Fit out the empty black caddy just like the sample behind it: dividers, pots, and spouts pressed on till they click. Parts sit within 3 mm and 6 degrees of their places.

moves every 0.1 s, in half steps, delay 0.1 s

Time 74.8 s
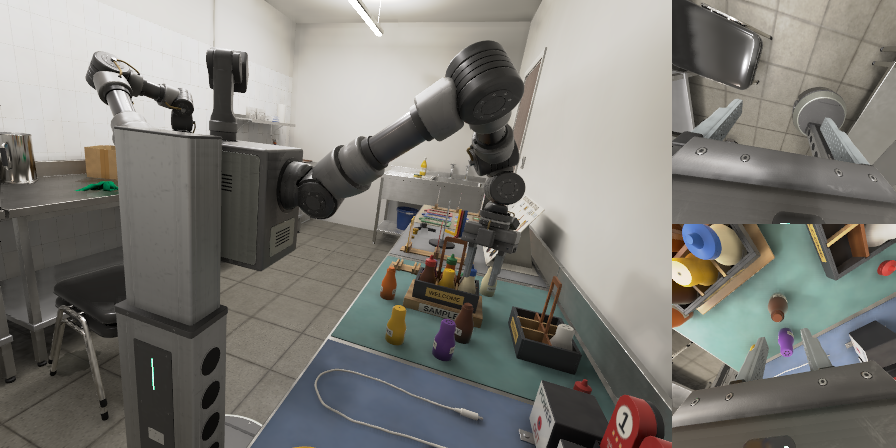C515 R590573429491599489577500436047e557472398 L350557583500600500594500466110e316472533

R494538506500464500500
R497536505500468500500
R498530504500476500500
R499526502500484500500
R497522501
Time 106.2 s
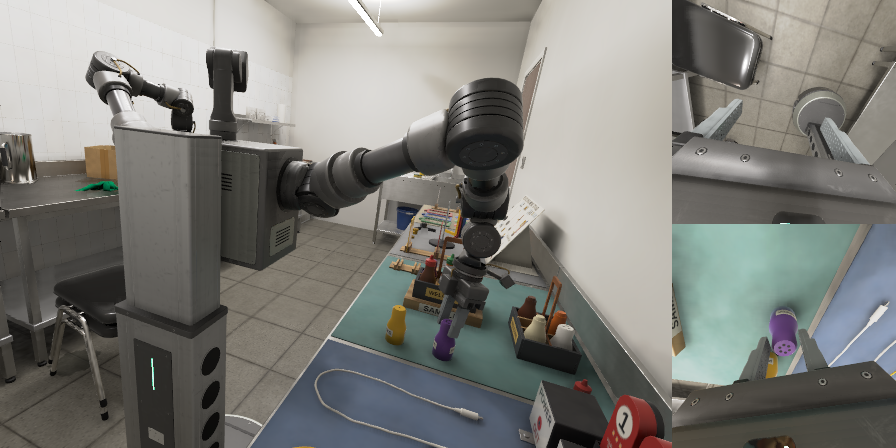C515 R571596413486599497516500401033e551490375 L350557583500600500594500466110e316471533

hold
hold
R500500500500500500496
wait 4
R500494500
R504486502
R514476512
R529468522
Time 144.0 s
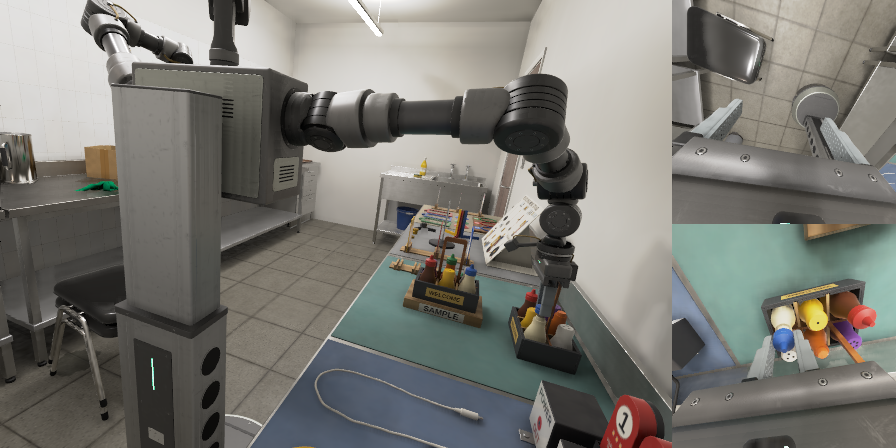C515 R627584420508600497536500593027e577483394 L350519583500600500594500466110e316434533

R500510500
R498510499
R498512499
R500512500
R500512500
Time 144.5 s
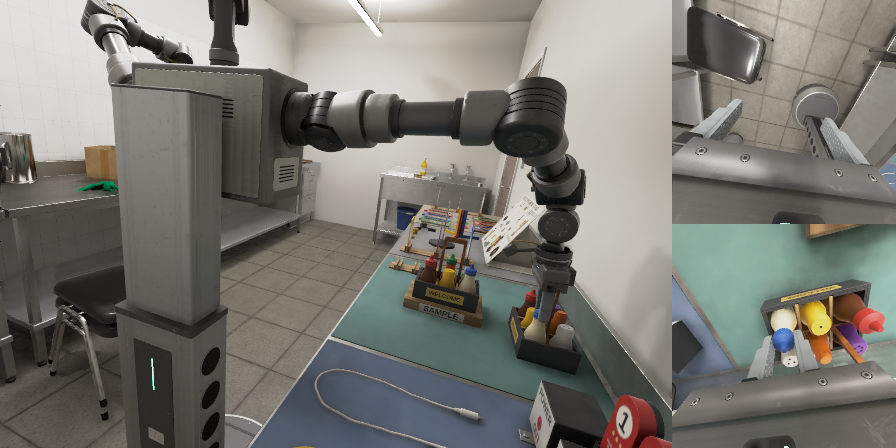C515 R626587420508600497536500593027e578484394 L350519583500600500594500466110e316434533

R500512500
R500516500
R500520500
R500526500
R500530500
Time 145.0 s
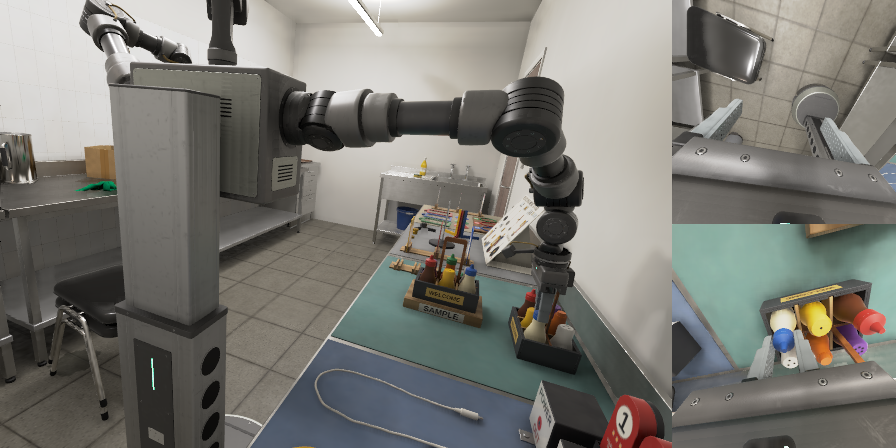C515 R626587420509600497536500593027e578484395 L349519583500600500594500466110e316434533

R500534500
hold
hold
hold
R500518500
R500506500
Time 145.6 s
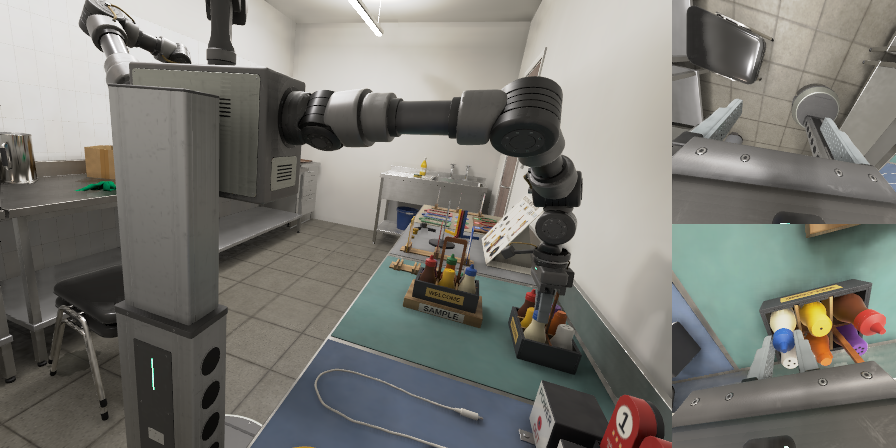C515 R626588420509600497536499593027e578484395 L349520583500600500594500466110e316434533

R502502501
R500500500501500503514
hold
hold
hold
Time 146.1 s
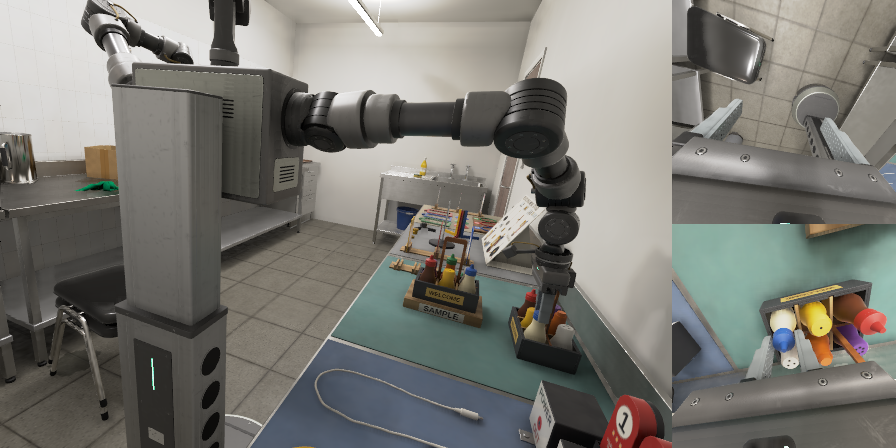C515 R626588420507600497536500593037e578484395 L350519583500600500594500466110e316434533

hold
hold
R500490500
R500476500
R498462499
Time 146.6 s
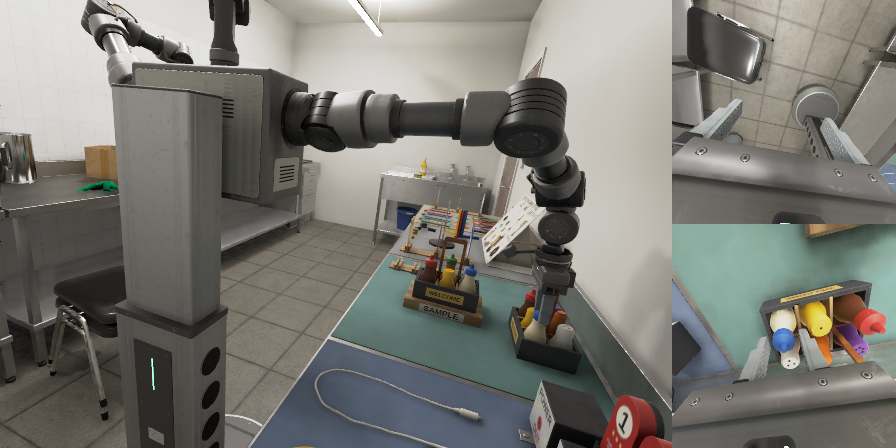C515 R627587420507600497536500593041e578484395 L350519583500600500594500466110e316434533

R497456501
R495460504e494496490
R492468511
R479464525
R466452538
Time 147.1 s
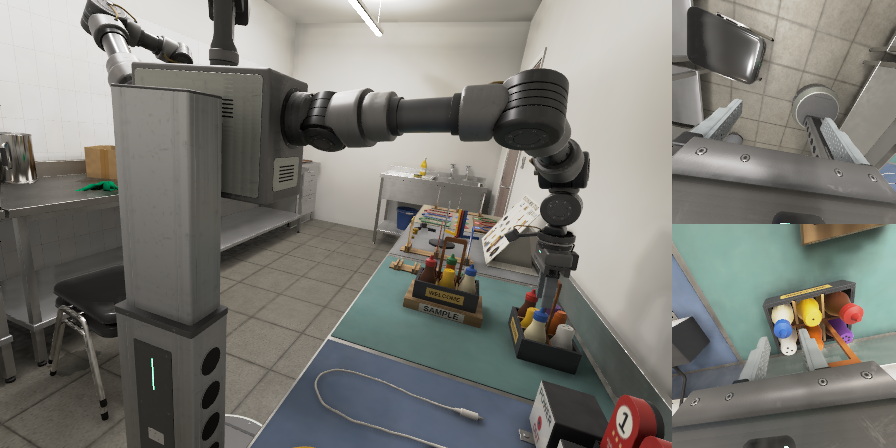C515 R625577422508600497536500593041e576481391 L350519583500600500594500466110e316434533

R456440551e493472496
R448432558e497456510
R446432562e498446517
R447436564e499448522
R451444560e500452525
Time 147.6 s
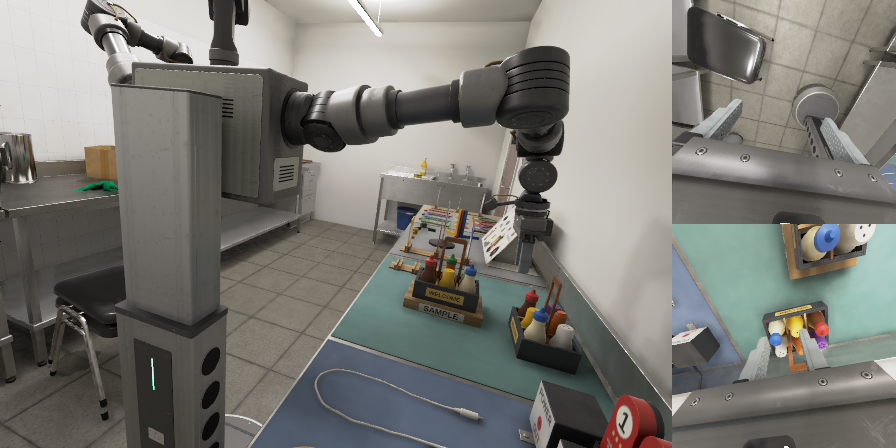C515 R614562434508600497536500593041e574472392 L350519583500600500594500466110e316434533

R459454551e500456525
R472472535e502472522
R483484523e501482514
R492494511e501492507
hold
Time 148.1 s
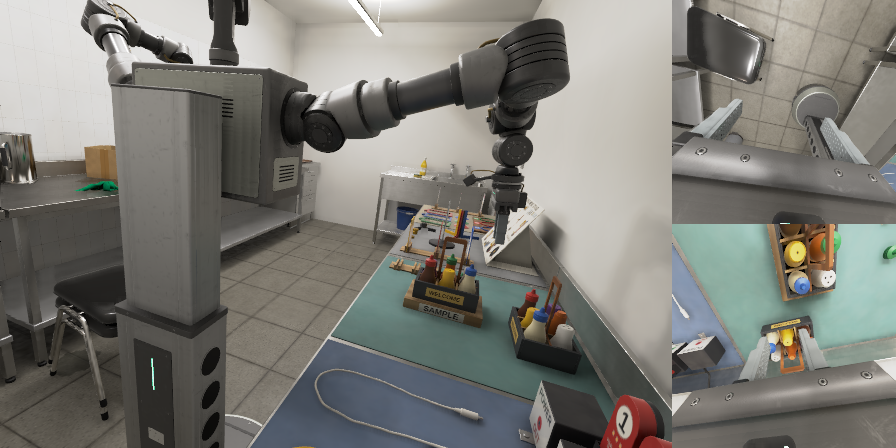C515 R605551446508600497536500593041e574463397 L350519583500600500594500466110e316434533

hold
hold
B503500500
B512500500
B524500500
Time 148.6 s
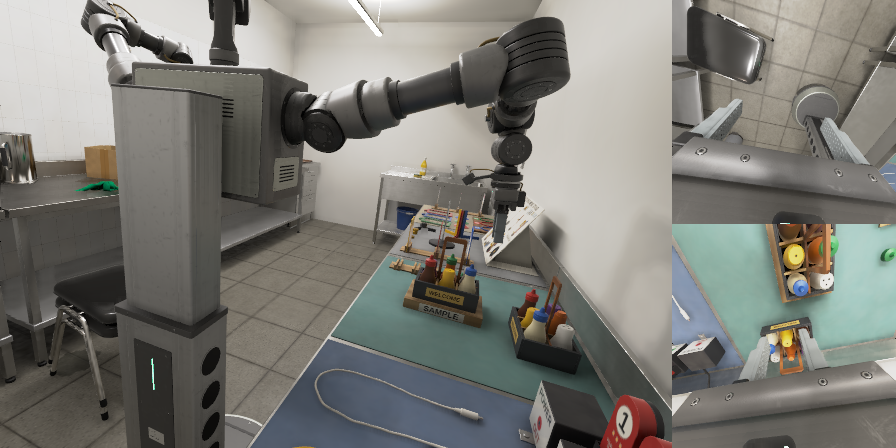C515 R605551447508600497536500593041e574462397 L350519583500600500594500466110e316434533

B537500499
B548500499
B556500499
B561500499
B564500499
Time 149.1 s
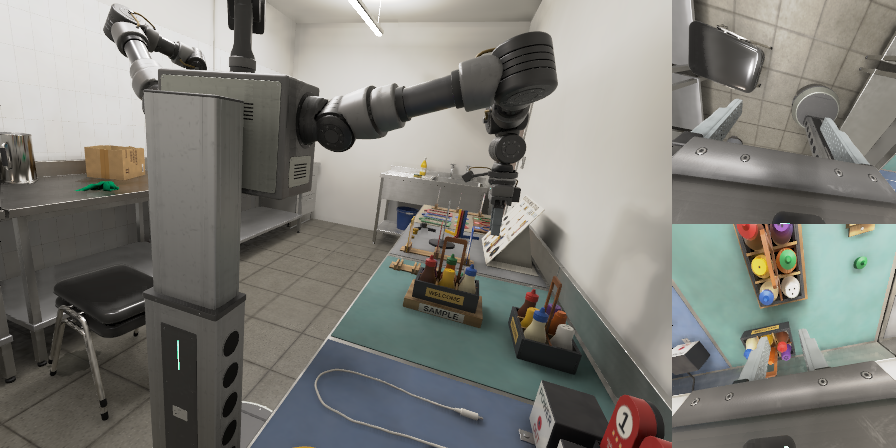C515 R612551466508600497536500593041e581462417 L357519603500600500594500466110e323434553

B563500499
B560500499
B555500499
B547500500
B536500500
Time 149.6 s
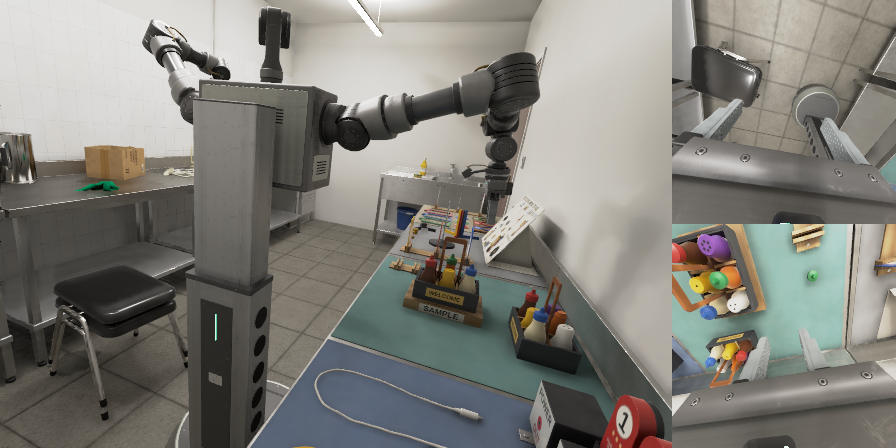C515 R623551497507600497536500593041e592462447 L369519635500600500594500466110e335434584

B524500500
B512500500
hold
hold
hold
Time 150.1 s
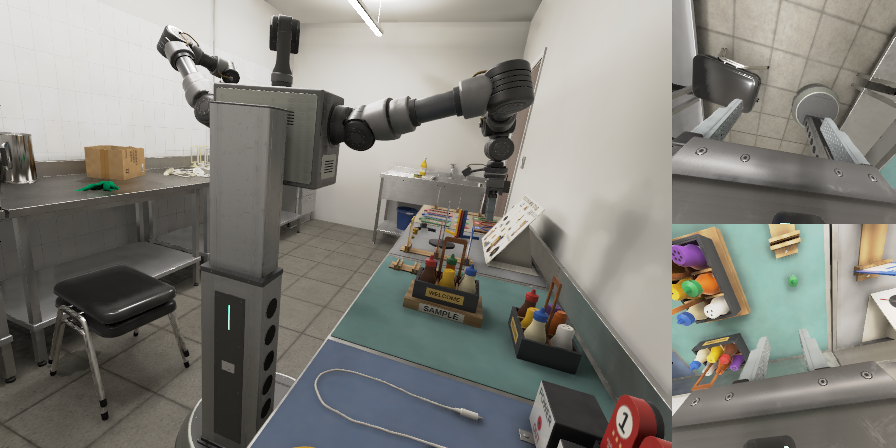C515 R627551508507600497536500593041e596462458 L373519646500600499594500466110e339434595

hold
hold
hold
hold
hold
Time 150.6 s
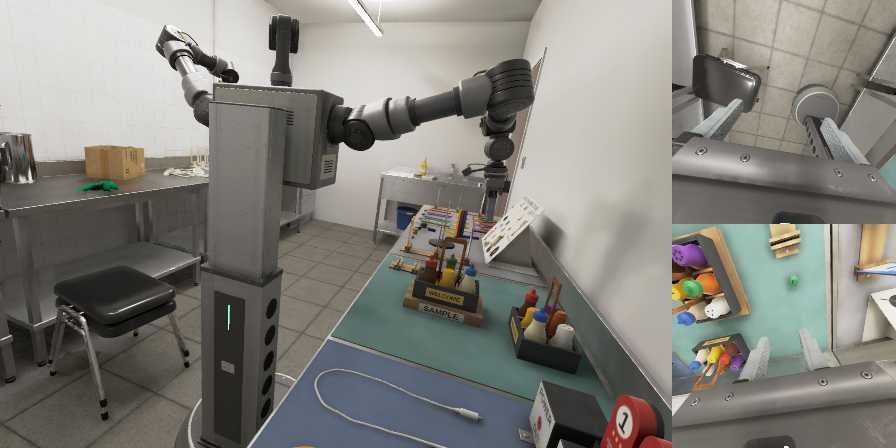C515 R627551508507600497536500593041e596462458 L373519645500600500594500466110e338434594

hold
hold
R500506504500500500508
R497516505500502500500e502496508
R494536511500508500500e510500519
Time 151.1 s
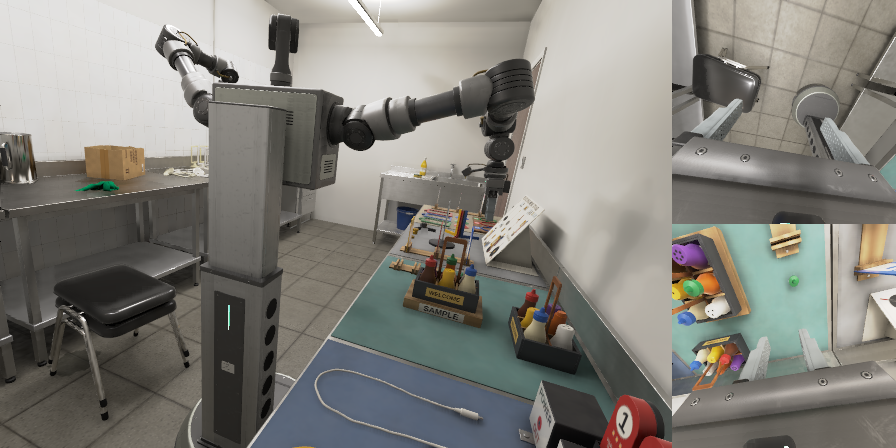C515 R627551508508600497536500593041e596462458 L373519645500600500594500466110e338434594

R492556514500516500500
R489578521500524500500
R487594527500530500500
R486600529500534500500
R489598528500536500500
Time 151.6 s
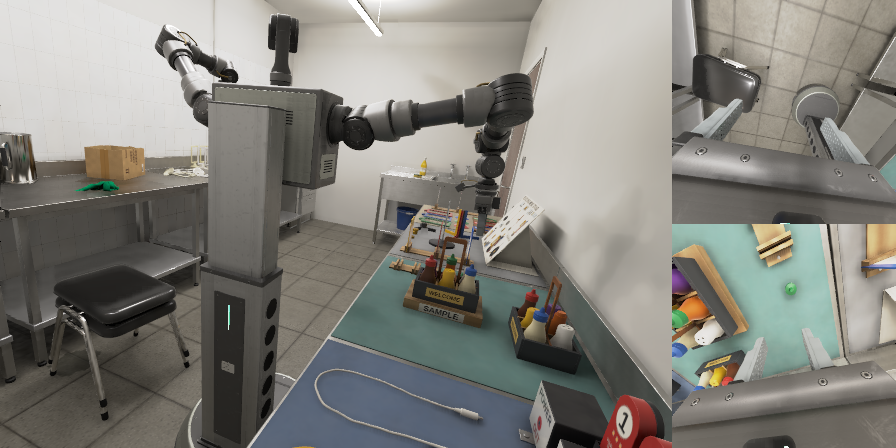C515 R624568512507600496551500586049e602471464 L373519645500600500594500466110e338434594

R491596529499536497500
R491598529499534497500
R492588523500526500500
R496576516500518500500
R498554508500510500500
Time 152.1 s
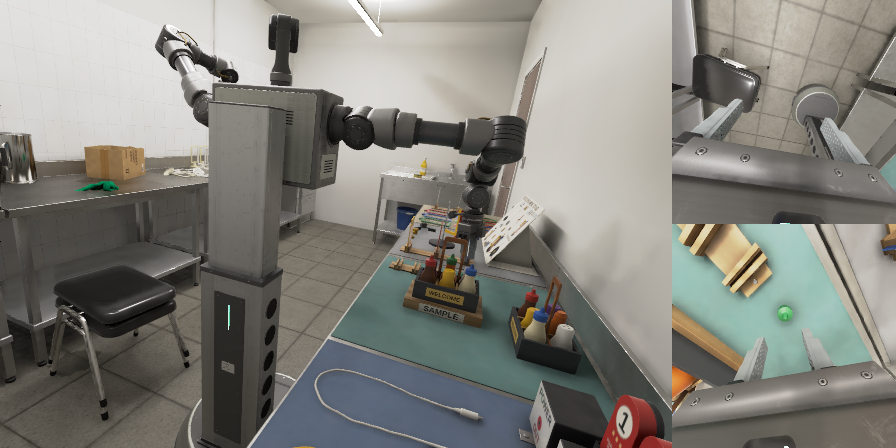C515 R622593519505600493574500567049e608493473 L373519645500600500594500466110e338434594

R498532504
R500514500
R500504500501500498500
R500500500
hold
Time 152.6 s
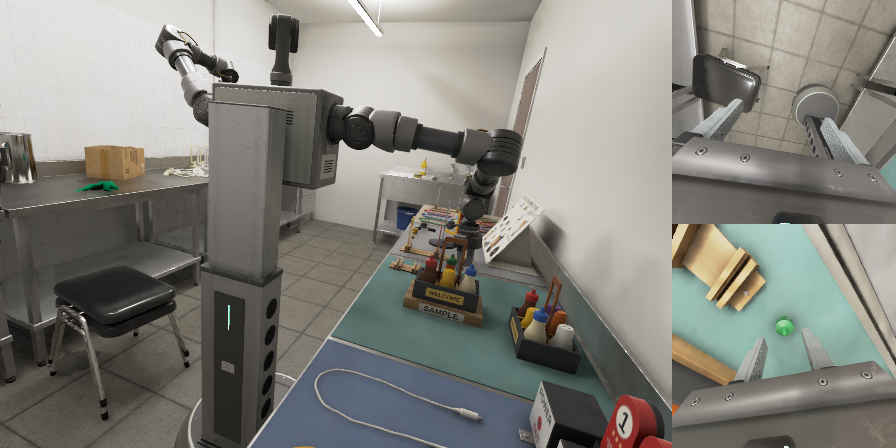C515 R622602521505600493577500563049e608499476 L373519645500600500594500466110e338434594

hold
R502508501
R502518501
R500532500
R500542500
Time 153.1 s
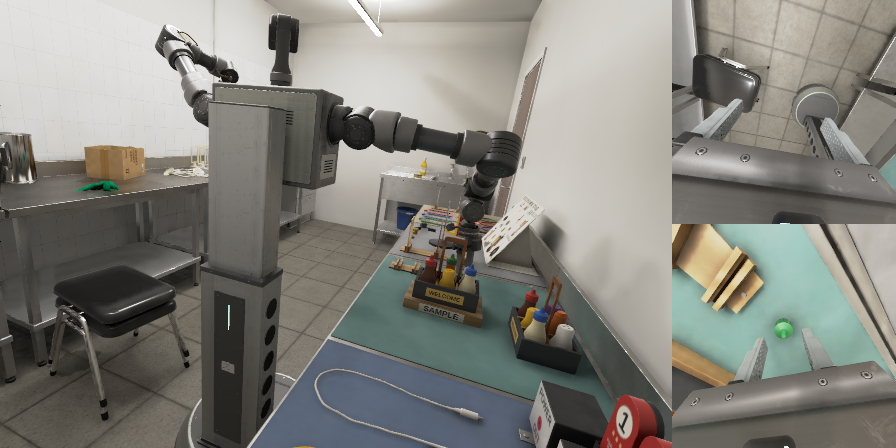C515 R622604521506600494578500563049e608501476 L373519645500600500594500466110e338434594

R500538500
R500526500
R500512500
hold
hold
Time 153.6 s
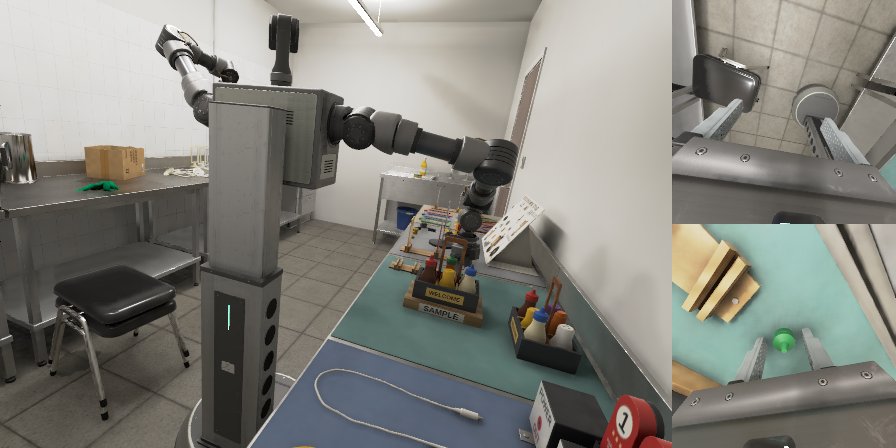C515 R622612521505600493577500563049e608506478 L373519645500600500594500466110e338434594

R500498500500500500460
R500500500500500500460
R500500500500500500460
R500500500500500500460
R500500500500500500469
hold
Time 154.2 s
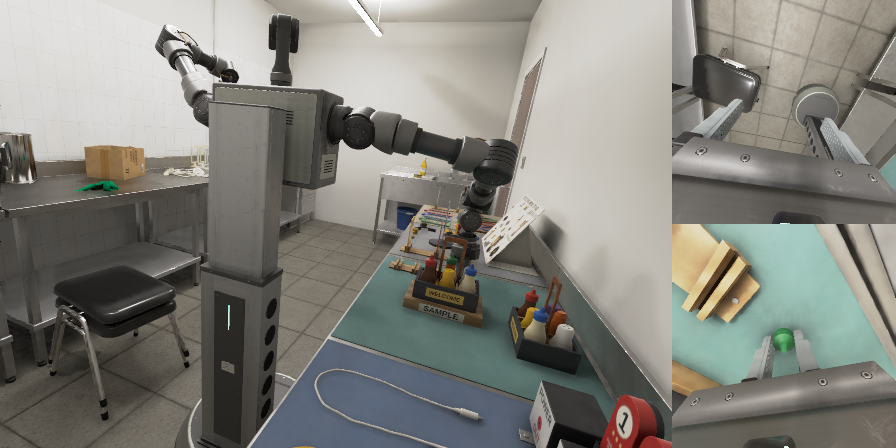C515 R622612521505600493577500563028e608506478 L373519645500600500594500466110e338434594

hold
hold
R500488500500502500500
R501474498500506500500
R504456488500516500500
R508444477500528500500
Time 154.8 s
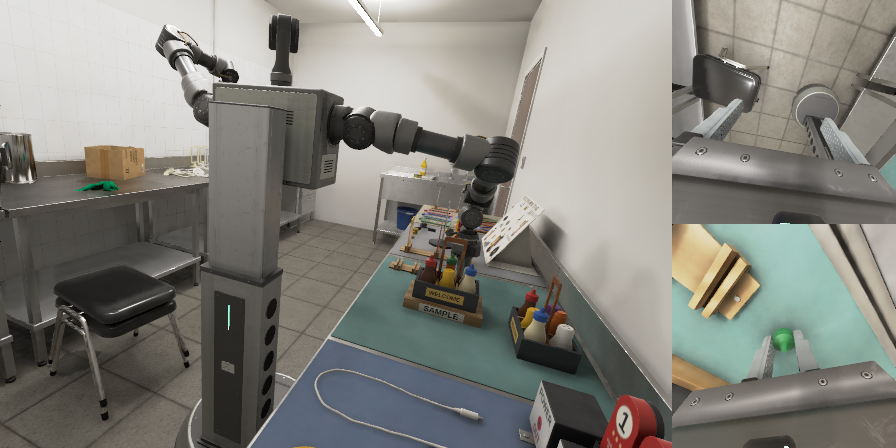C515 R622608520505600493579500561027e608504477 L373519645500600500594500466110e338434594

R514442462499534502500
R517446452499538502500
R520454447500540500500
R521462445500540500500
R521468445500540500500
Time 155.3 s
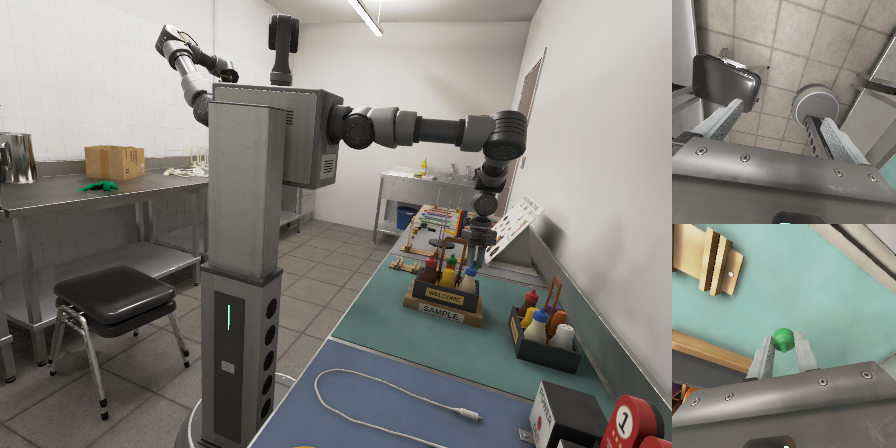C515 R626594509503600492595500532027e607489471 L373519645500600500594500466110e338434594

R520470447500540500500
R521472448500540500500
R520474450500540500500
R520476450500540500500
R519478449500540500500
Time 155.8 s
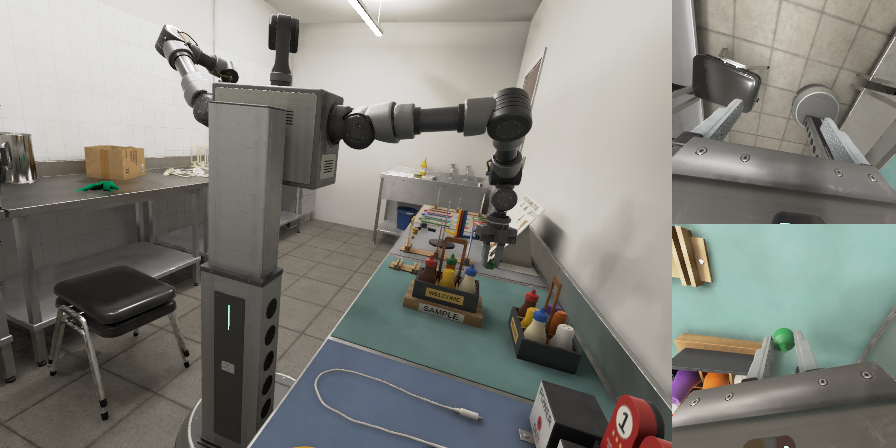C515 R632587496500600491600500496027e604476467 L373519645500600500594500466110e338434594

R518480450500538500500
R520480451500540500500
R519480453500540500500
R519480453500540500500
R519482453500540500500
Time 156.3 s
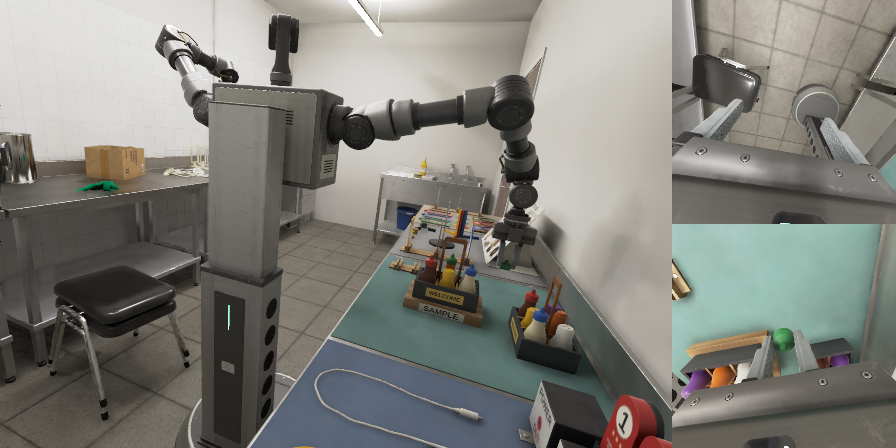C515 R637582483496600492592500460027e601470464 L373519645500600500594500466110e338434594

R520482451500540500500
R518482450498540499500
R519482453498538499500
R519480453500538500500
R520480451500540500500
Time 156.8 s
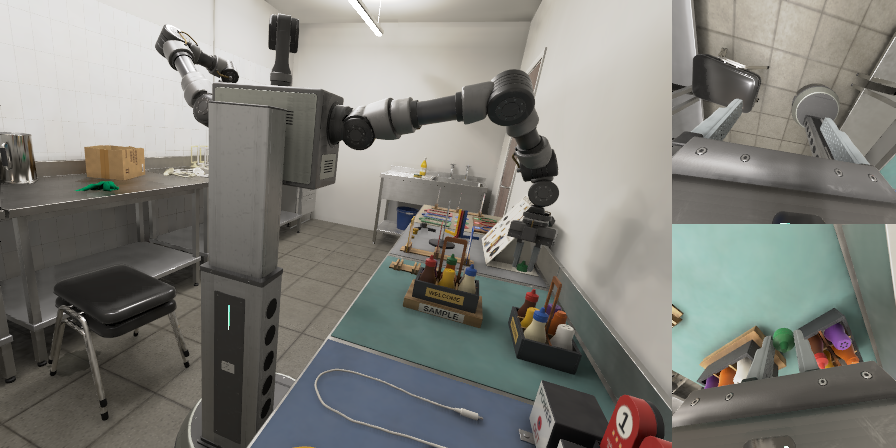C515 R642577471494600493572500430027e599467461 L373519645500600500594500466110e338434594

R518482450500540500500
R518484450500540500500
R518484450500540500500
R518484450498540499500
R517484448498540499500
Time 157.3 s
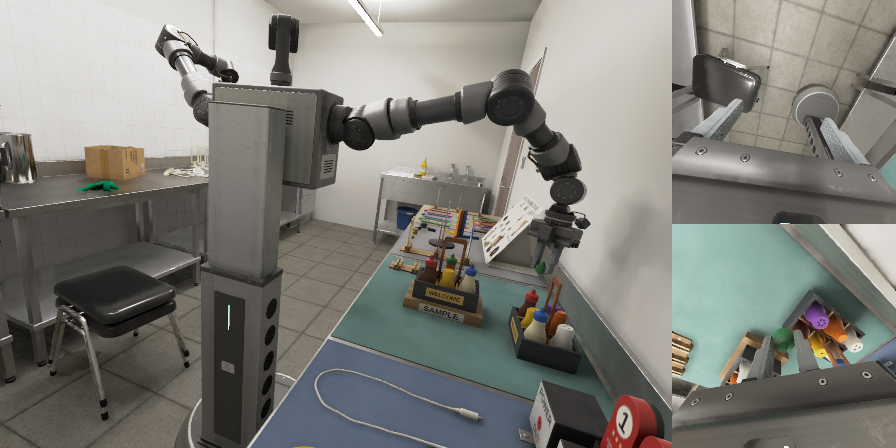C515 R646572457492600496542500409027e598467458 L373519645500600500594500466110e338434594

R516484445500540500500
R515486442500540500500
R512490440500540500500
R504494438500538500500
R497498435500540500500
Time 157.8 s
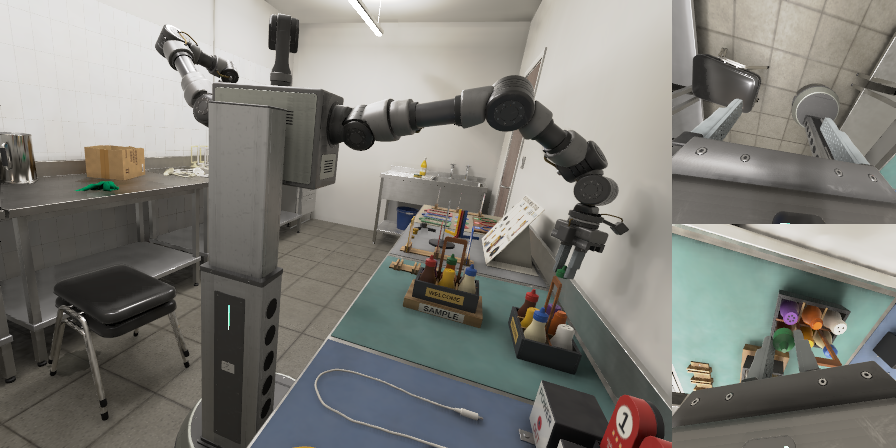C515 R650569443491600499506500400027e597471456 L373519645500600500594500466110e338434594

R484512437498540499500
R474526443498540499500
R470542459500536500500
R474550472500530500500
R484546487500522500500
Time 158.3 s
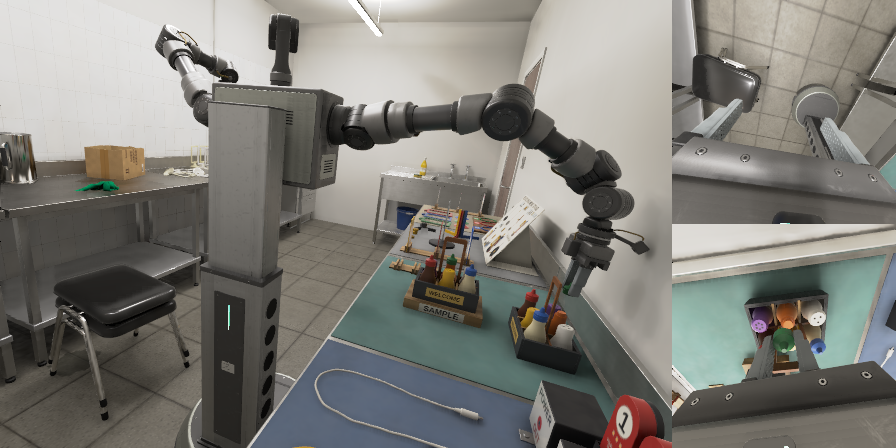C515 R645575429492600502472500404027e594476448 L373519645500600500594500466110e338434594

R495532497500512500500
R499516502
hold
R500498500
R500498500500500500500
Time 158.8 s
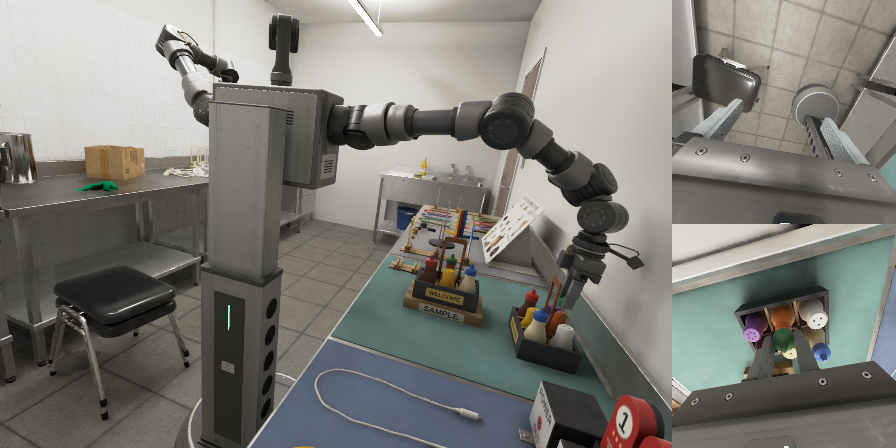C515 R644581428492600503465500406027e594481446 L373519645500600500594500466110e338434594

hold
R500500500
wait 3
R500504500
R499510502
R501512503
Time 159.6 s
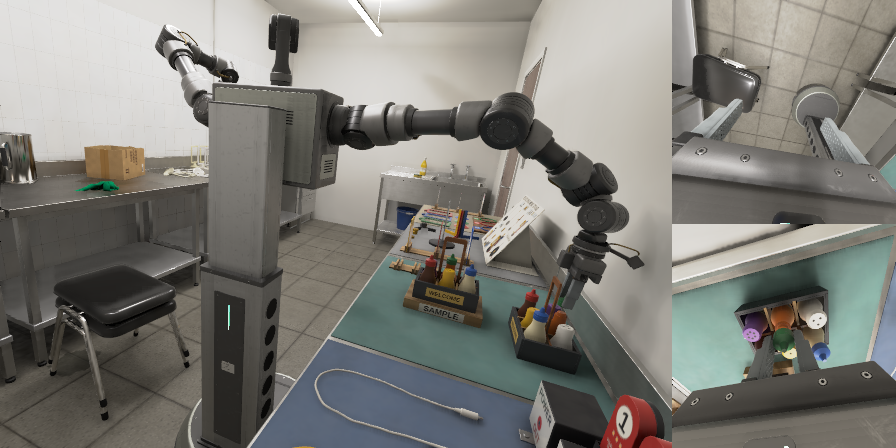C515 R644582428492600503465500406027e594481446 L373519645500600500594500466110e338434594

R499512502
R500512500
R500512500
R500510500
R500510500
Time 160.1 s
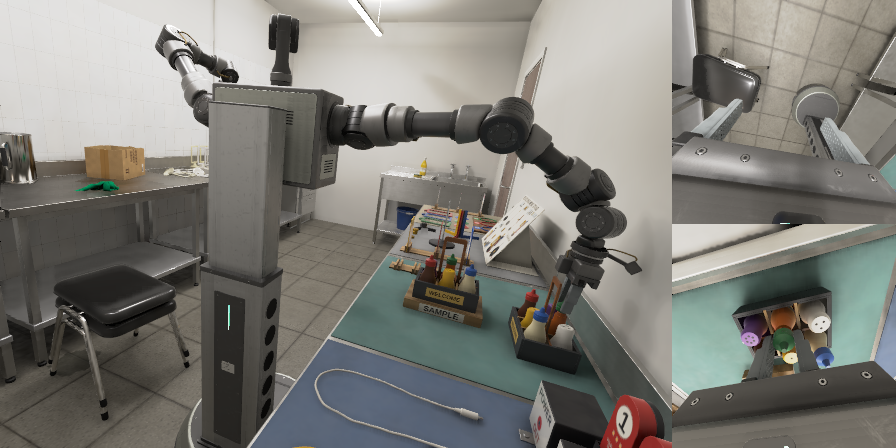C515 R644585428492600503465500406027e594484447 L373519645500600500594500466110e338434594

R498512499
R500512500
R498512499
R500512500498500499500
R500516500
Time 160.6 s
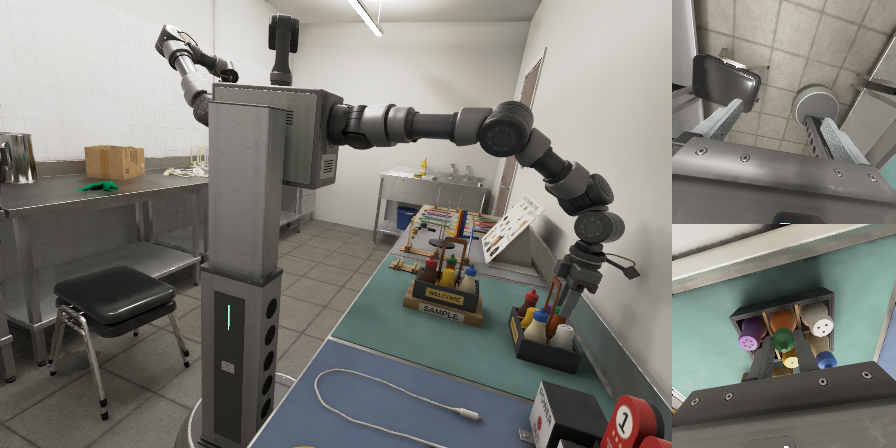C515 R644587428492600503464500407027e595486447 L373519645500600500594500466110e338434594

R500522500
R500526500
R500532500
R500536500501500503500
R500538500
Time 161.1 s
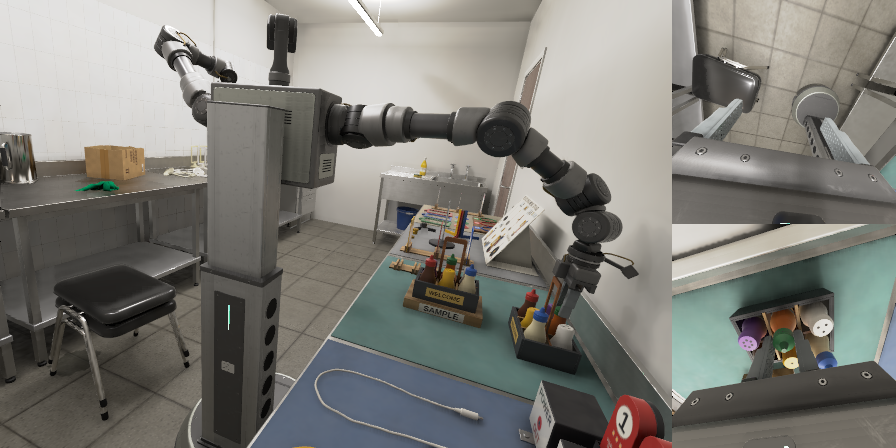C515 R644588428494600502464500407027e595487447 L372520645500600500594500466110e338434595

R507508495500500500500 L510494494
hold
hold
hold
hold
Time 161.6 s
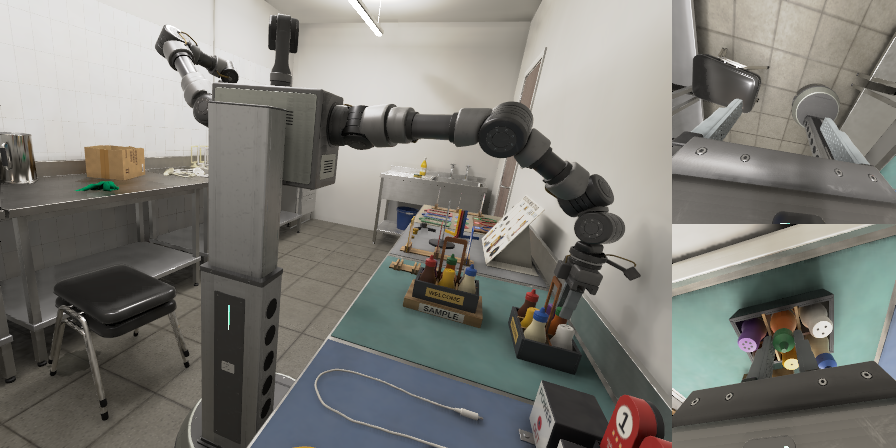C515 R644588428493600503464500407027e594486446 L373519645500600500594500466110e338434594

R505508498
R504504497
hold
hold
hold
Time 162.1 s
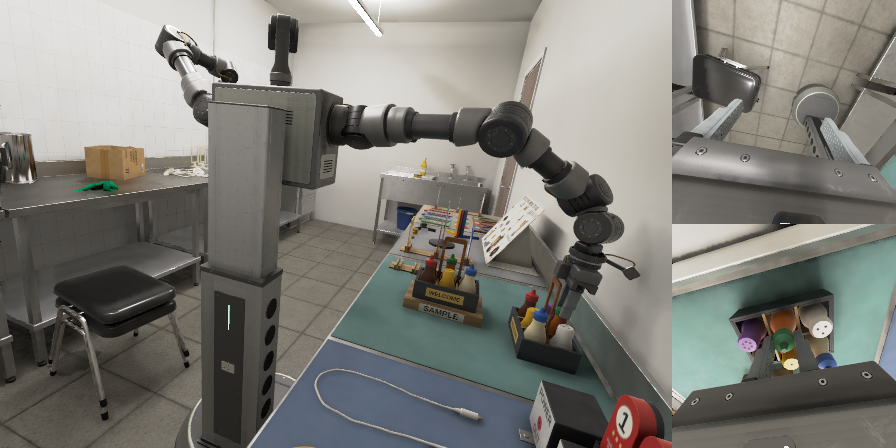C515 R644588428493600503464500407027e594486446 L373519645500600500594500466110e338434594

R504504497500500500513
hold
hold
hold
hold
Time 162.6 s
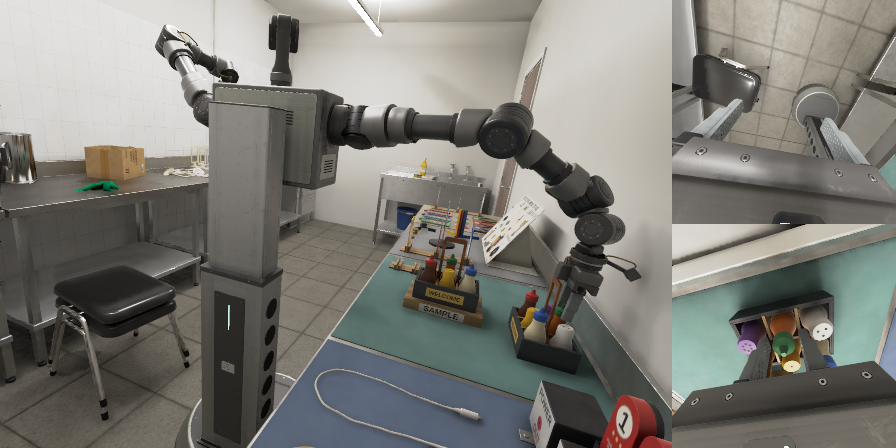C515 R644588427493600503464500407040e594486446 L373519645500600500594500466110e338434594

hold
hold
R500498500
R502490501
R502476501
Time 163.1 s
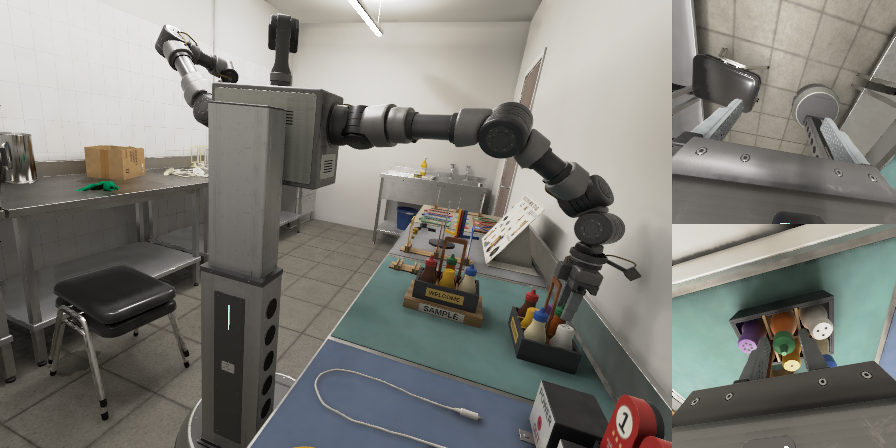C515 R644588428493600503464500407040e594486446 L373519645500600500594500466110e338434594

R500448500
R498420499500500500540
R497398501500500500540
R497390501500500500540
R496394503500500500540
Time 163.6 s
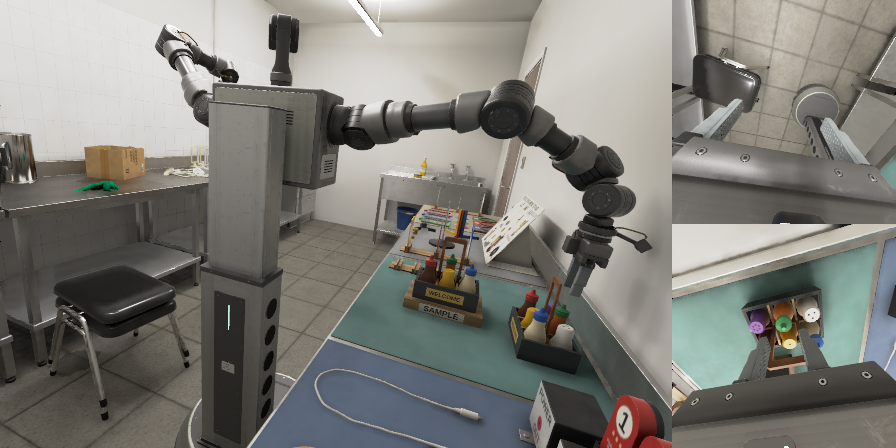C515 R644569428494600503464500407049e592475445 L373519645500600500594500466110e338434594

R494404503502500501540
R479422509502500501539
R463436514
R440452522
R426466528e434446462
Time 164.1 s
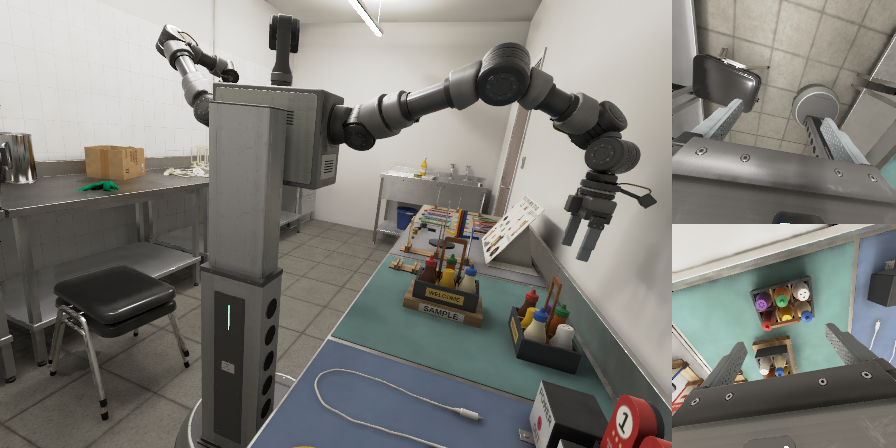C515 R639548430494600503464500407109e585458443 L373519645500600500594500466110e338434594

R418478530
R418486533
R438492526
R462496516
R483500507501500503500
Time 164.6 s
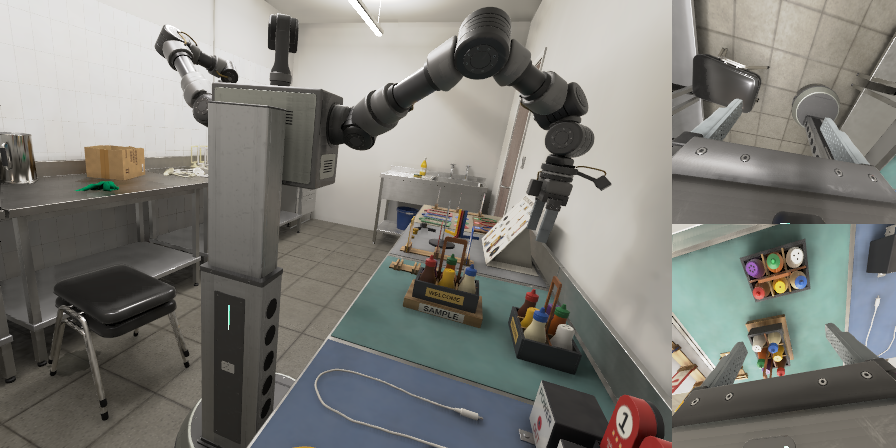C515 R620543437494600503464500407109e567448433 L372519645500600500594500466110e338434594

hold
hold
R500500500
hold
hold
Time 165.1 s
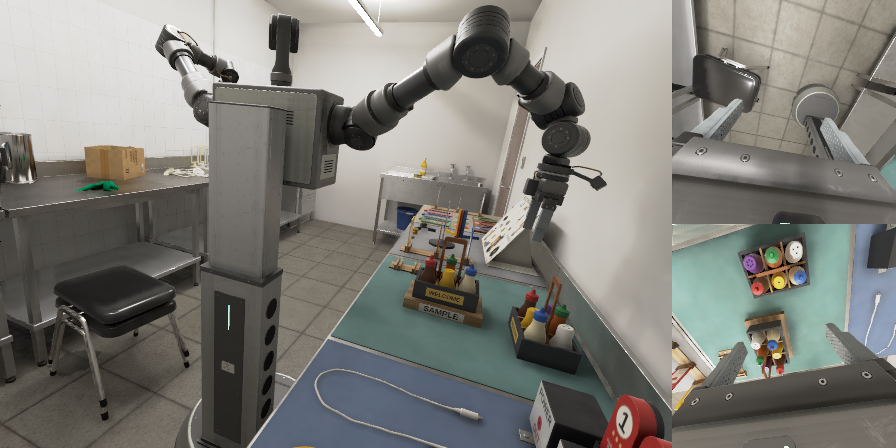C515 R619543438493600503464500407109e566447433 L373519645500600500594500466110e338434594

hold
hold
hold
hold
hold
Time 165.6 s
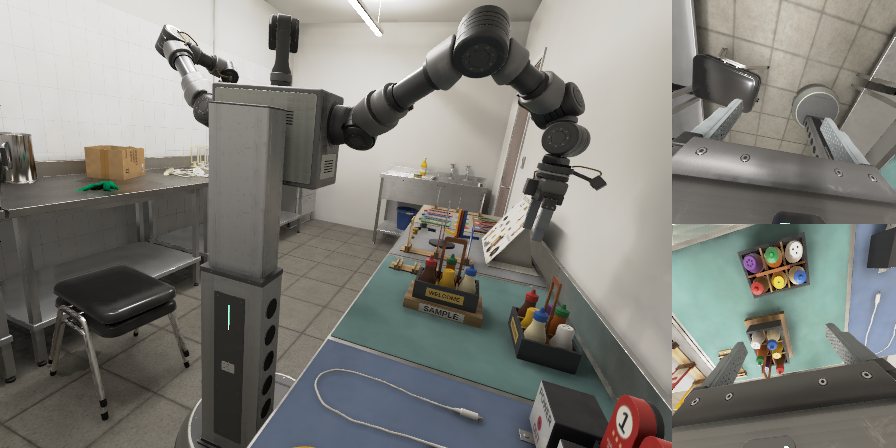C515 R619543438493600503464500407109e566447433 L373519645500600500594500466110e338434594

hold
hold
hold
hold
hold
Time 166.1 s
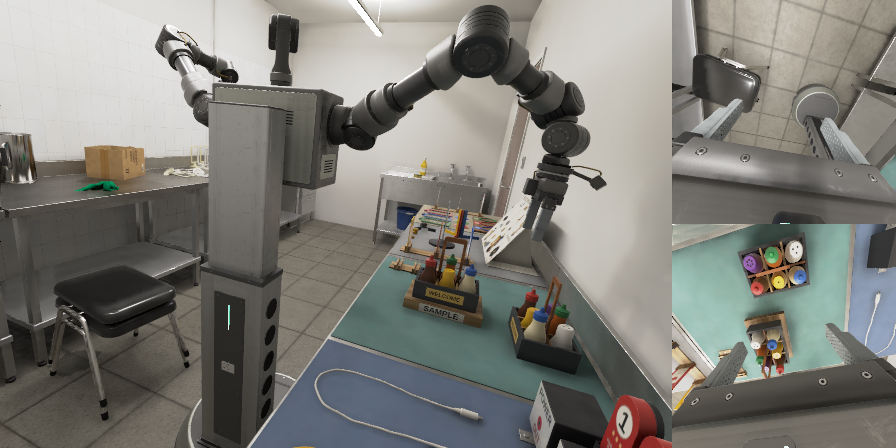C515 R619543438493600503464500407109e566447433 L373519645500600500594500466110e338434594

done
